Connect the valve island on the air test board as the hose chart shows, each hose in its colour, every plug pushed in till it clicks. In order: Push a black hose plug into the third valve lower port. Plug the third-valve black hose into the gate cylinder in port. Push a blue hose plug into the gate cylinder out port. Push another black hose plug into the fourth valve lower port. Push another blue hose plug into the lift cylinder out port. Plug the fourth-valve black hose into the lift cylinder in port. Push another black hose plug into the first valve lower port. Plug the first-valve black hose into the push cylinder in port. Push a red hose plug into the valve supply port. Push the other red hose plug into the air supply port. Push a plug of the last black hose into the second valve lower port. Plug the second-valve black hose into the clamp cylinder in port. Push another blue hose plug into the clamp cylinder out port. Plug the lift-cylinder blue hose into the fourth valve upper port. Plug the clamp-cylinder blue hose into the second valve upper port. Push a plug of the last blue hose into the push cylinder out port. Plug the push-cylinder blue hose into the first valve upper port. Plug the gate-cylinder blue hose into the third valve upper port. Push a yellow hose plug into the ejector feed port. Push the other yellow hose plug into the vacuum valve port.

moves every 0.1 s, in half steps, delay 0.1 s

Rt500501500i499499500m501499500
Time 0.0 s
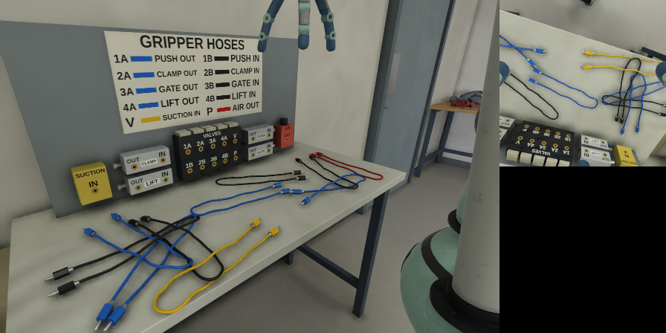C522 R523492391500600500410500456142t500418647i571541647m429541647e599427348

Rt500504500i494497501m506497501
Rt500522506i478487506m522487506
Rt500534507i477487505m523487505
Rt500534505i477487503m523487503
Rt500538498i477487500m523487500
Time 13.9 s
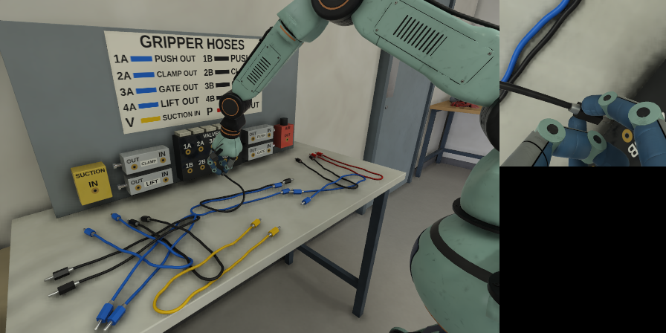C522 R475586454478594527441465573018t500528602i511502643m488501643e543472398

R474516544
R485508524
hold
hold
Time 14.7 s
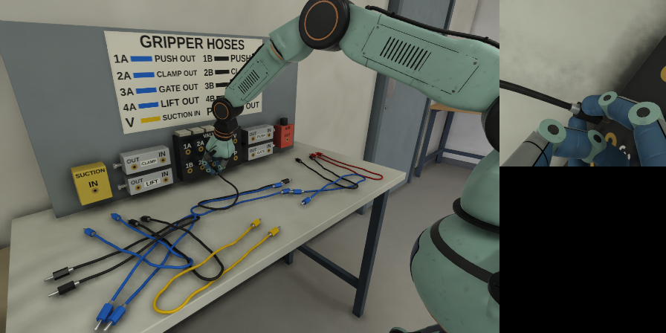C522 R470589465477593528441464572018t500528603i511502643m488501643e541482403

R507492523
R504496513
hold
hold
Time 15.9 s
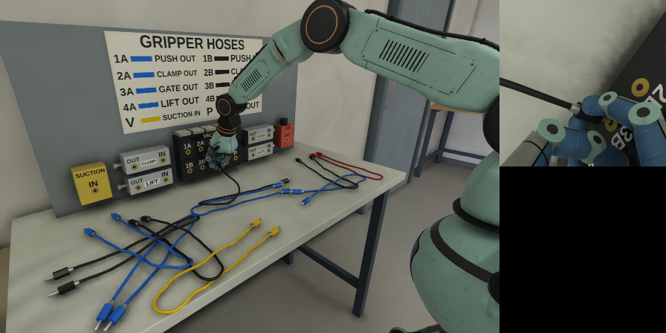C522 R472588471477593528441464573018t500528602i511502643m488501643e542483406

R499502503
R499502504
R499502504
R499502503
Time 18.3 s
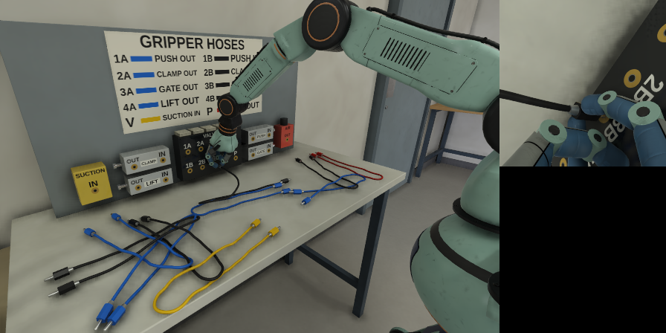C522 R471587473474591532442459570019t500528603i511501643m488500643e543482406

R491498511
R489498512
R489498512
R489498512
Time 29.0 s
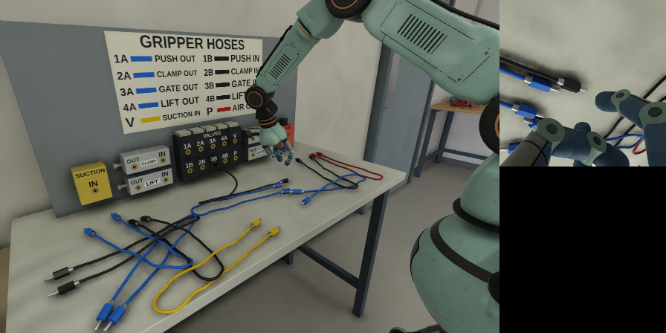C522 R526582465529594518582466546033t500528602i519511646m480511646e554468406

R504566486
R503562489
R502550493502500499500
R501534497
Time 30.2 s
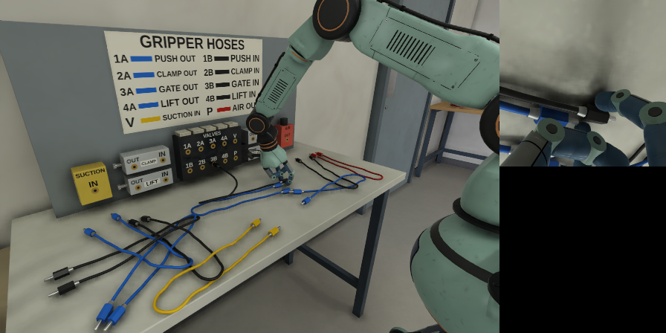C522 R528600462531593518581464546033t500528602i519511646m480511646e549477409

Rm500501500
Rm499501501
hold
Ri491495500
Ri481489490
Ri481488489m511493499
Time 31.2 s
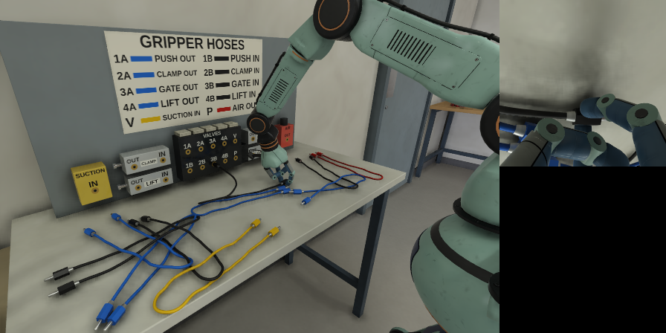C522 R528600462531593518581464546021t500528602i508501642m483510647e549477409

Ri485500490m519489489
Rt500500499i491507497m517490490
Ri497511503m514489492
Ri501512506m510488493
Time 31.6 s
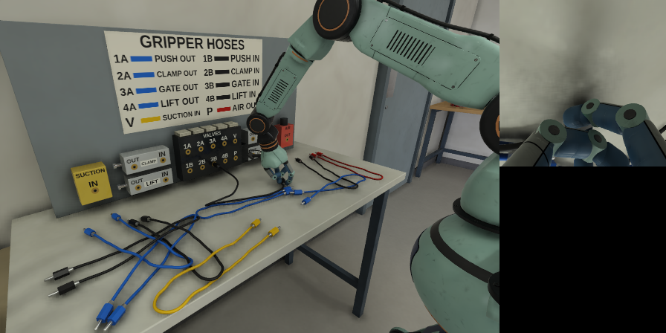C522 R528600462531593518581464546021t500528602i498490631m487510646e549477409

Rt500500501i504513508m507486494
Ri505514508m506485494
hold
hold
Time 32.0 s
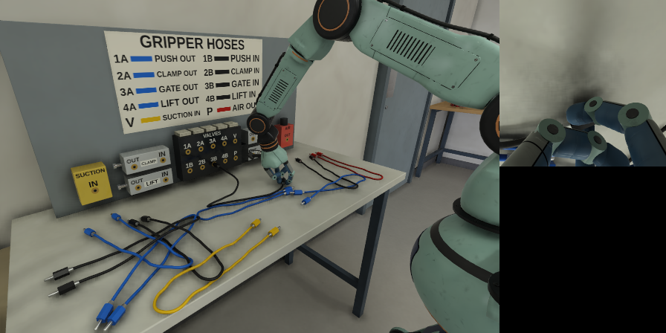C522 R528600462531593518581464546019t500528602i502493635m487511646e549477409

hold
Rt500500499i499503501m503496498
Ri510504499m492508500
Rt500500499i511502498m491511500
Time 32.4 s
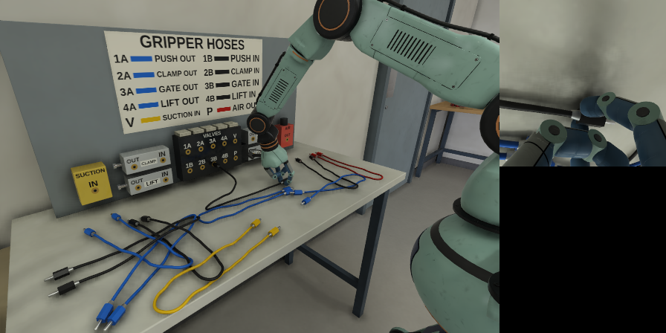C522 R528599462531593518581464546020t500528602i510501641m485505646e549477409

Ri511502498m491512500
Ri510507502m496504501
Rt500500501i503507505m501498501
Ri498506505m504495501
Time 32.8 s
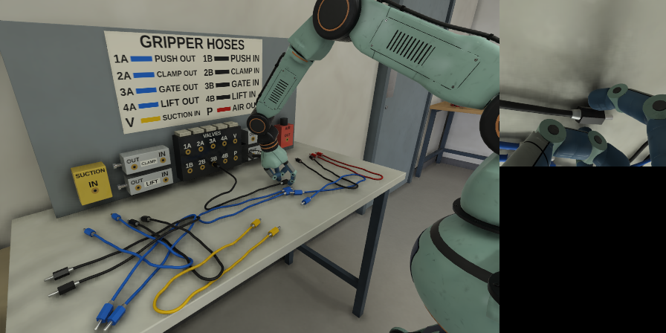C522 R528600462531593518581464546037t500528601i522504640m476516646e549477409

Ri496504504
hold
Rm503497500
Rm503496500
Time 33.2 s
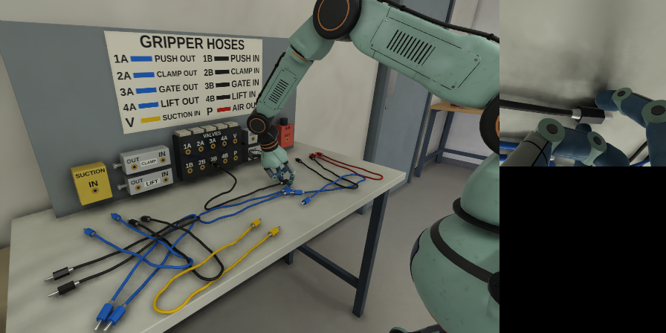C522 R528600462531593518581464546034t500528602i520511646m479512647e549477409

Rm503496499
R500498500m503496499
R499480503m501496499
R499458504501498502500i500500501m499500500
R500442506499498503500m498502500
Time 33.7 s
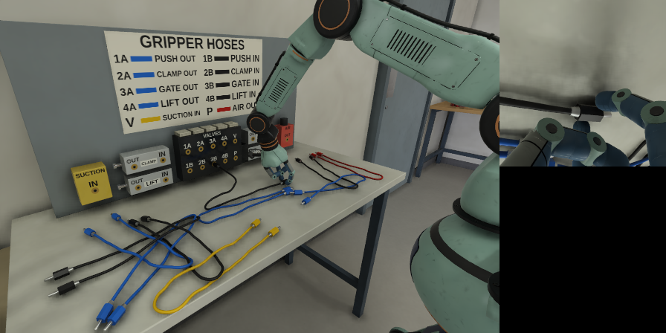C522 R528598462531593518581464546031t500528602i520511646m483508646e550476409

R501438508498498501500m498503500
R499444511498498501500
R499456509
R497476505m500501501
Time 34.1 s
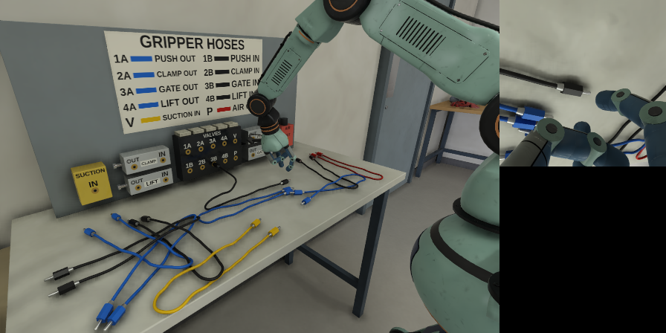C522 R528585464529594518581465548033t500528602i520511647m481510646e554468406

R499492503
hold
R500500500
R501506497
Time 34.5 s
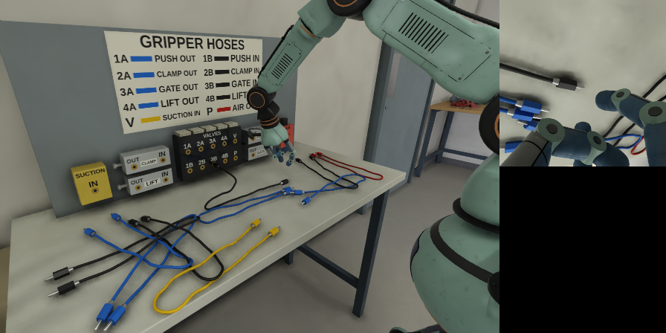C522 R527582465529594518581465548033t500528602i520511647m480511647e554467406

R501528489500494500500
R500550481498486501500
R499562479498484501500
R499560485500488500500
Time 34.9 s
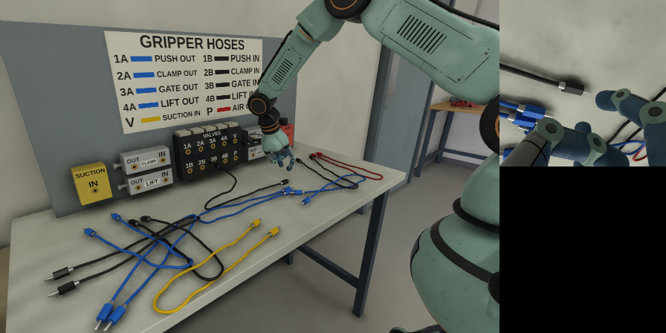C522 R528588463528594519578466552033t500528602i520511647m481511647e553468406

R501548491500494500500
R501534496
R501518497
R500506500
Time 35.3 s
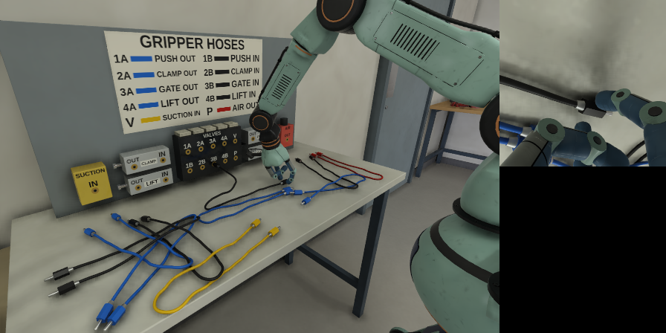C522 R528599460528594520575466556033t500528602i520511647m481511647e550474408

hold
hold
hold
R500504500
R500508500
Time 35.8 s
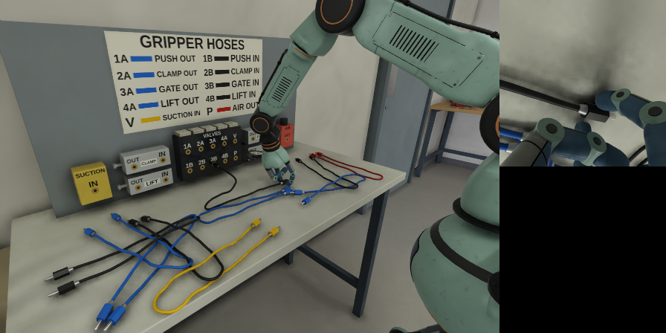C522 R528599460527594520575466556033t500528602i520511647m481511647e550474408

R500500500
Rm499500499
hold
hold
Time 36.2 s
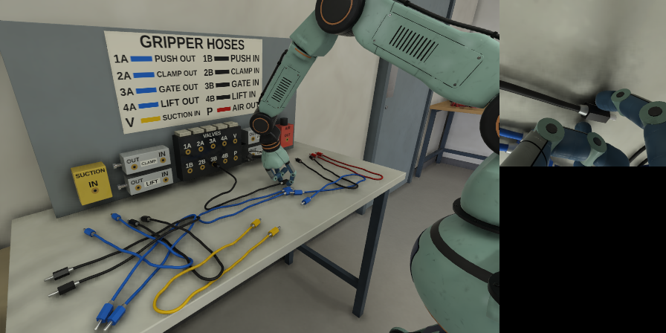C522 R528600460527594520575466556033t500528602i520511647m480511646e550474408

hold
Rm500500501
hold
R498500501500498500500
R496498501502498499500
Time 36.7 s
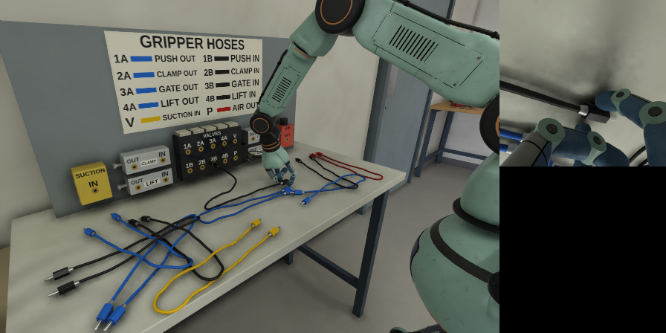C522 R528600460527594520575466556034t500528602i520511647m480512647e550474408

hold
hold
hold
Ri490494500m510494500
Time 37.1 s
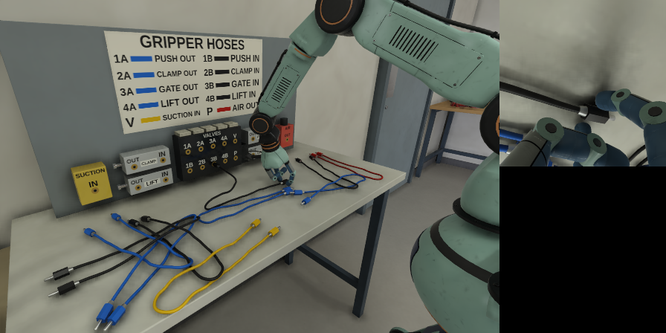C522 R527599461527594521575465557034t500528602i520511647m480512647e550474408

Ri481489489m519489490
Ri481489489m519489489
Ri481490488m519490488
Ri480494487m520494487
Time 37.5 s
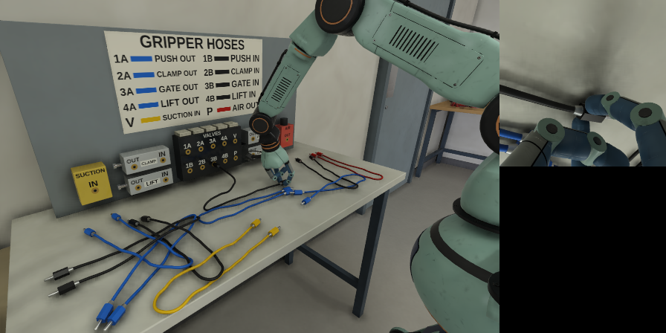C522 R527599461527594521575465557019t500528602i512503643m488504644e550474408

R500500500i478498487m522497487
hold
hold
Rt500500499m522498487
hold
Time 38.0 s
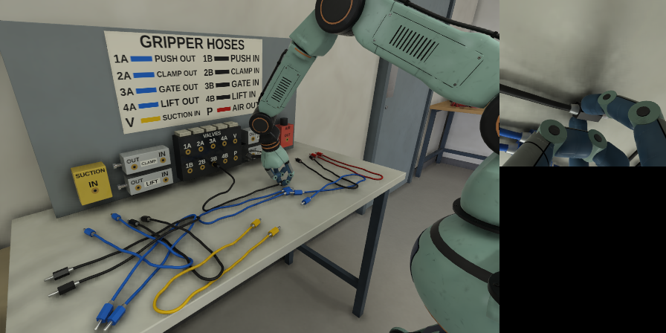C522 R527599461527594521575465557019t500528602i512501643m488502643e550474408

hold
R500488500
R500474500
R500466500
R500466500
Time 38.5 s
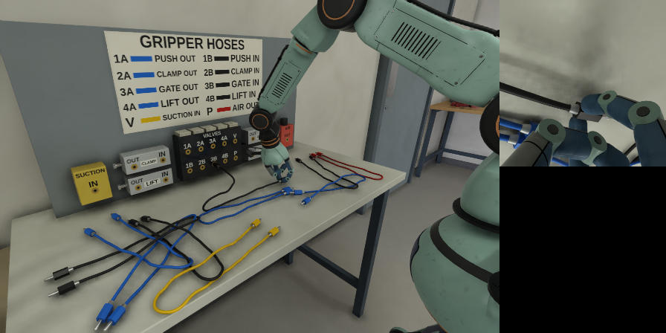C522 R527595461527594521575465557019t500528601i512501643m488501643e550472407

R500478500
hold
hold
R500500500
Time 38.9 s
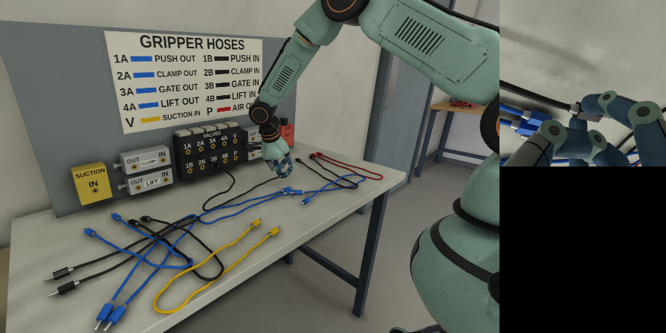C522 R527592461527594521575465557018t500528601i512501642m488502643e552469406

R502496499
R504478505
R511460513
R531456536
R553462560498500501500
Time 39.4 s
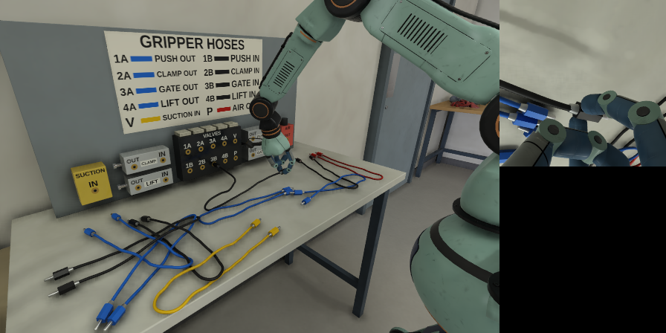C522 R528587462527594521575465557018t500528601i512501642m488502643e554467405

R567468577498496501500
R576470585499486498500
R579470581505464496500
R574470579508442493500
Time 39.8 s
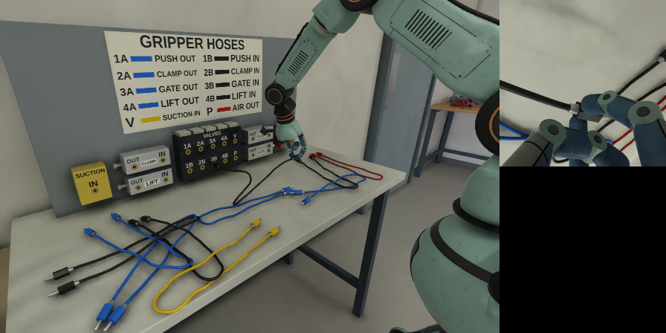C522 R542580477526594522572466561018t500528601i512501643m488502643e563464410

R539484575505430496500
R500502571502426499500
R471516554500428500500
R455522536498430501500
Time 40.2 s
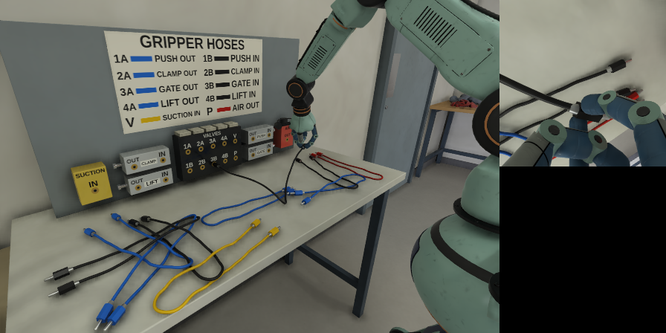C522 R551576494514593535534462586018t500528601i512501643m488502643e571461413

R452524526496434501500
R455524523496440501500
R459526517496442501500
R463526514498442501500
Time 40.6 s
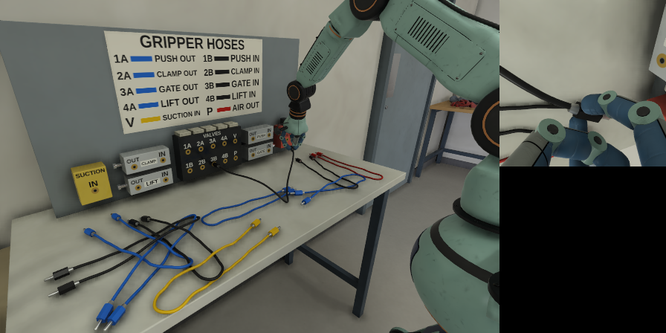C522 R541581501496593536489464593018t500528601i512501643m488502643e571467418

R471526509498444501500
R480524504501446502500
R474524511501456504500
R463528521501468502500
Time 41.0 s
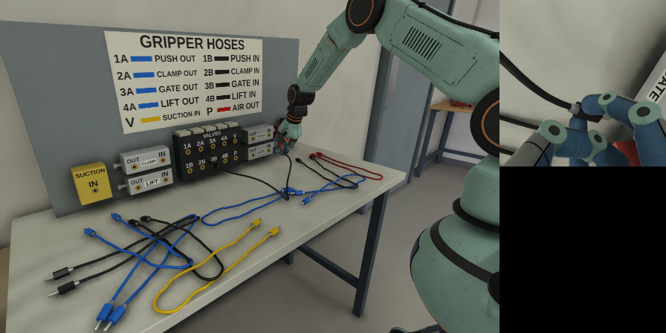C522 R535587504483594530452465581018t500528601i512501643m488502643e571473423

R456524525500482500500
R459516524
R477508514
R493502504503500501500
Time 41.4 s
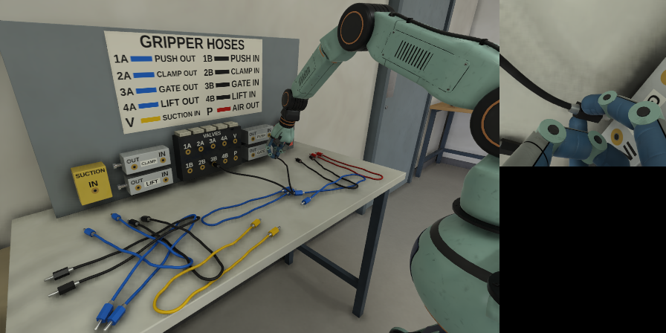C522 R526591509478594527441465573018t500528601i511501643m488502643e569483427

hold
hold
hold
hold
